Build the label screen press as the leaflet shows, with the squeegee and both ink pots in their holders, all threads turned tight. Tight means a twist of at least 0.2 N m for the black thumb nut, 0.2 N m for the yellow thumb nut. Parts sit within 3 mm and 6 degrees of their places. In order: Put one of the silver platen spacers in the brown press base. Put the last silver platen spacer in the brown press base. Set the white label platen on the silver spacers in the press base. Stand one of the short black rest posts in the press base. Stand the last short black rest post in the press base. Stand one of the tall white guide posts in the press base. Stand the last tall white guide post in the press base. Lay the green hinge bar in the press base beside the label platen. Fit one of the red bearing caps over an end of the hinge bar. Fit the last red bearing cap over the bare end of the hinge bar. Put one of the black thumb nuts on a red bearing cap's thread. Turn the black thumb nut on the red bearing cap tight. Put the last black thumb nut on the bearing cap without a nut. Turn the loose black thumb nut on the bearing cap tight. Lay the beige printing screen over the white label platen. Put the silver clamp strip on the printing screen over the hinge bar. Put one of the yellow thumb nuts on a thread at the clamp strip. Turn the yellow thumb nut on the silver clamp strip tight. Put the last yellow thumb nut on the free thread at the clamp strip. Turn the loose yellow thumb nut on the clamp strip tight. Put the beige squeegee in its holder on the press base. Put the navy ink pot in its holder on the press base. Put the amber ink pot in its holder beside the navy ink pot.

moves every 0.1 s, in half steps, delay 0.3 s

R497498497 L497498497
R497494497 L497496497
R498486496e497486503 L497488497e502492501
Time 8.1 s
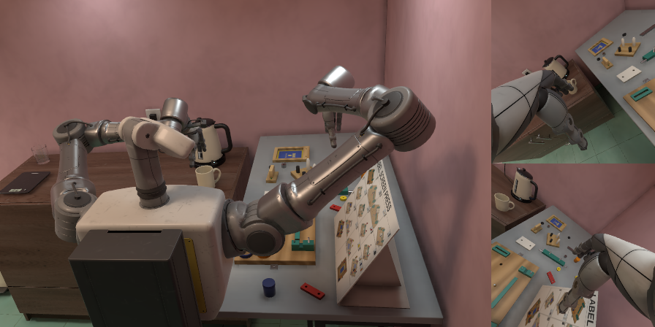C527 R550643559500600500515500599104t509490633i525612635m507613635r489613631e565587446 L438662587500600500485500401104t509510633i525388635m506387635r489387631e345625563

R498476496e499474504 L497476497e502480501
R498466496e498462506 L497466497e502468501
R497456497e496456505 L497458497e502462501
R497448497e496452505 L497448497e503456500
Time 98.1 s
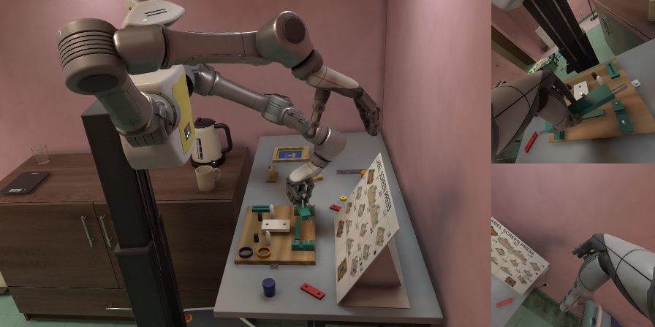C527 R537593456500600500600500496104t509490633i525612635m507613635r489613631e426537429 L522700556500600499600500508012t515469634i519429635m507452568r489453560e512645636

L496534502t504473490
L497514503
hold
hold
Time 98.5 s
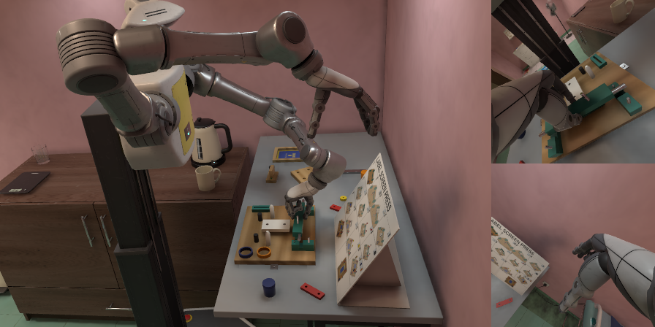C527 R537593456500600500600500496104t509490633i525612635m507613635r489613631e426537429 L520713553499600501599501484012t515469634i517429635m507452568r489453560e513645623

Lt504473490
Lt504473490
L499500504497500497500t504473490
L499504504496500499500t504473490
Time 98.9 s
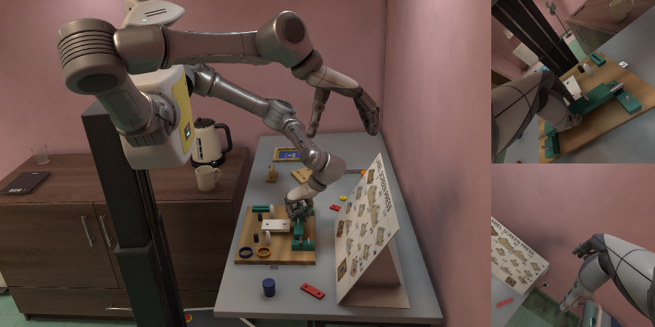C527 R536593456500600500600500496104t509490633i525612635m507613635r489613631e426537429 L520714553500600500599501485012t515469634i516429635m507452568r489453560e513646623

L499506504t504473490
L497506503t504473490
L497506503t504473490
L499508502t504473490
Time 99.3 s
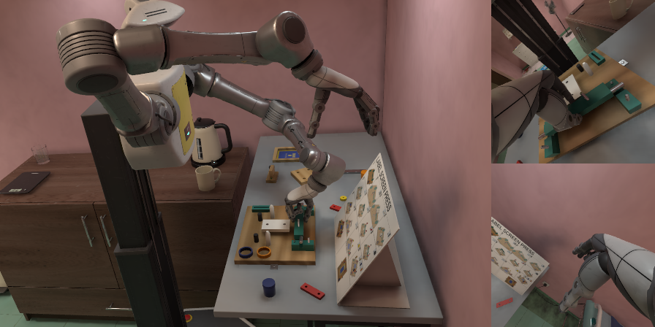C527 R536593456500600500600500496104t509490633i525612635m507613635r489613631e426537429 L521716553500600499599500485012t515469634i516429635m507452568r489453560e512646624

L497508500t504473490
L496506502t504473490
L497506503t504473490
L497506503t503473490
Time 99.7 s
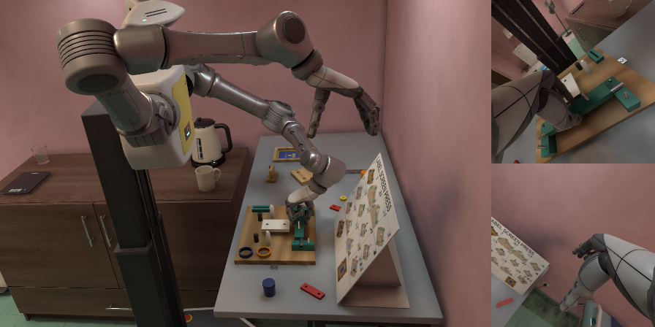C527 R537593456500600500600500496104t509490633i525612635m507613635r489613631e426537429 L521718554500600499599500485012t515469634i516429635m507452568r489453560e512647623

Lt503473490
Lt503473490
Lt503473490
Lt503473490
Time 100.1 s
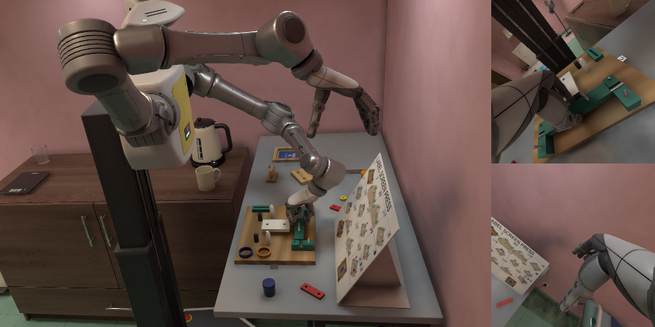C527 R536593456500600500600500496104t509490633i525612635m507613635r489613631e426537429 L521720554500600499599500485012t515469634i516429635m507452568r489453560e511648623

L499500502t502479494i503520494
Lt501493498i501507498
L497498503t500501500i500499500
L497498503
L499496502
Lt500501500i500499500
L497494503t500502500i500498500
L496486502t499503500
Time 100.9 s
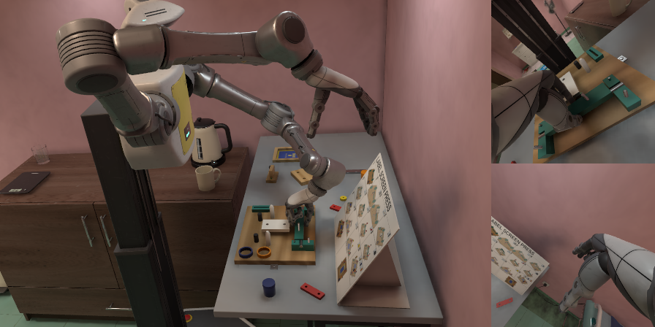C527 R536593456500600500600500496104t509490633i525612635m507613635r489613631e426537429 L521720554500600499599500485015t515471634i516427635m507452568r489453560e511648623

L497474503t500502500m500500501
L499454502t500502500m500501506r500502505
L499438502m500502508
L497444503m500501508r500501506
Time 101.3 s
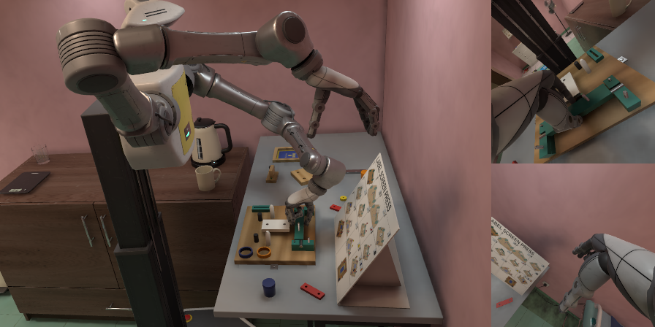C527 R536593456500600500600500496104t509490633i525612635m507613635r489613631e426537429 L521718554500600499599500485018t515473634i516425635m507452568r489453560e512647623

L497462503m500502504r500501506e517470504
L499480502m500500502r500501505e514474498
Lm500500502r500501504
hold
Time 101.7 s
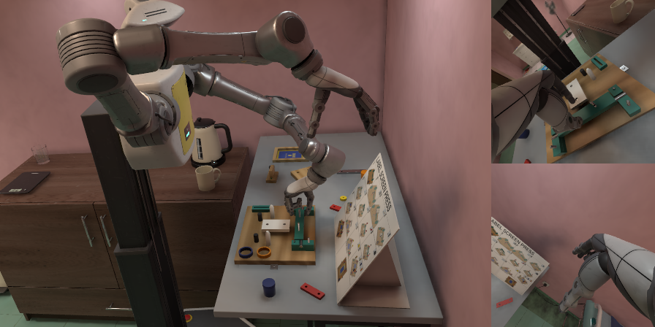C527 R536593456500600500600500496104t509490633i525612635m507613635r489613631e426537429 L521707554500600498599499485019t514474634i516424635m507454575r489455565e514643626

Lm500499502
hold
L497498503m499499502
hold
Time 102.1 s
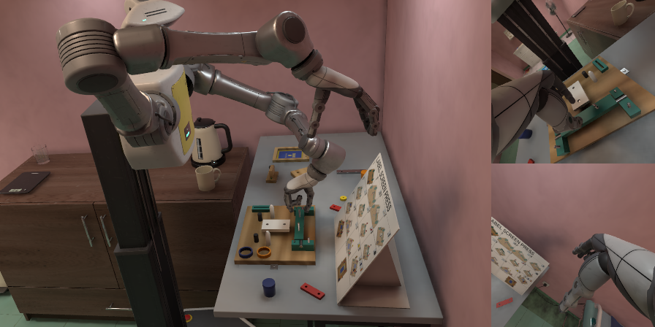C527 R537593456500600500600500496104t509490633i525612635m507613635r489613631e426537429 L521705554500600499599500485019t514474634i516424635m507454579r489456571e516640626

L496498505m500500501
hold
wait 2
Li500498501
Lt499508502i500489502
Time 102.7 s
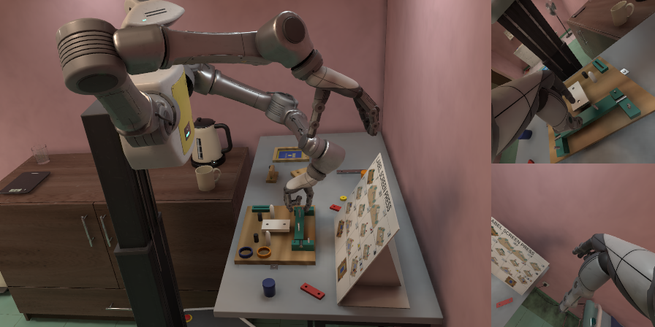C527 R536593456500600500600500496104t509490633i525612635m507613635r489613631e426537429 L520705554500600499599500485019t514474634i516424635m507453580r489456571e516640627

Lt496521502i499477502
Lt495528500i500471499
Lt496526497i501477496
Lt498516497
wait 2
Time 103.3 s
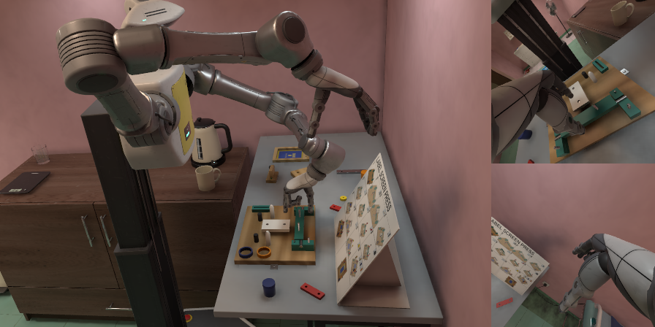C527 R536593456500600500600500496104t509490633i525612635m507613635r489613631e426537429 L520705554500600499599500485051t511494636i515400637m507453580r489456571e516640626

hold
L502500504498490499500t501495501i499500500
L505502509498476499500t501492501i499504500
L510504516500458500500t502490500i500507499
